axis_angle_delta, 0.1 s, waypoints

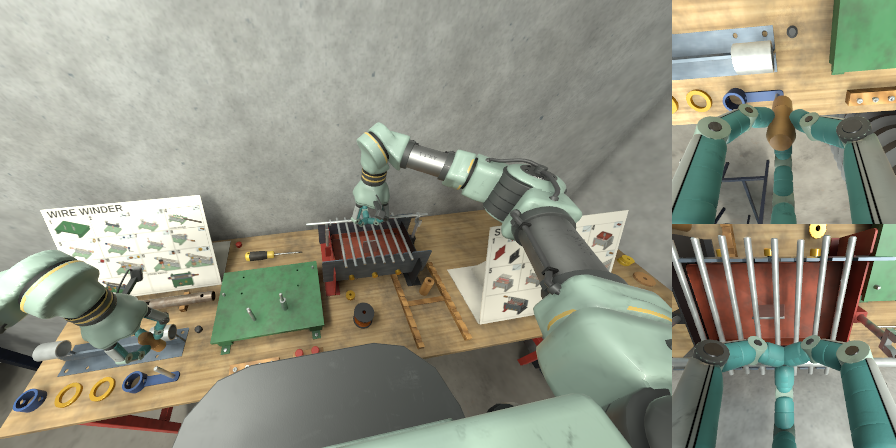R 556 -180 1040, 0 0 -100, 54 84 0, 1, tips 0 -6 131, 5 3 132, -12 7 131. L 340 358 988, 0 0 -100, 43 -90 1, 17, tips 0 14 145, 16 -9 145, -15 -10 145. Base. Camera 106 -12 1522, 68 -12 -72, -16 -99 0

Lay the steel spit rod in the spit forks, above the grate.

right position: 0.0 0.0 -2.7; rotation: 0.23 0.35 -0.91 0.9; gripper: 1.8; thumb: 0.0 1.8 -1.7; index: -2.5 -1.5 -3.0; middle: 2.5 -1.5 -2.5
left position: 0.0 0.0 0.0; rotation: 0.00 -0.13 -0.99 0.5; gripper: 3.2; thumb: 0.0 -2.8 -1.8; index: -4.1 2.2 -4.0; middle: 4.1 2.1 -4.0
base: 0.0 0.0 0.0
